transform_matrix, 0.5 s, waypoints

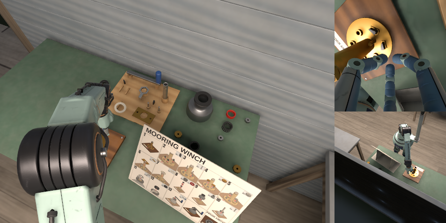R 433 353 109, -11 15 -98, 47 -86 -19, 11, tips 0 -14 146, 12 6 146, -12 6 147. Base. Camera 209 -19 867, 48 18 -86, 40 -91 4
matrix: 0.875 0.471 -0.109 0.433 0.483 -0.862 0.151 0.353 -0.023 -0.185 -0.982 0.109; gripper: 0.011; thumb: 0.000 -0.014 0.146; index: 0.012 0.006 0.146; middle: -0.012 0.006 0.147
base: 0.000 0.000 0.000

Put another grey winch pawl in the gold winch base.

matrix: 0.875 0.471 -0.109 0.433 0.483 -0.863 0.151 0.354 -0.023 -0.184 -0.983 0.109; gripper: 0.012; index: 0.012 0.007 0.146
base: 0.015 0.043 0.000
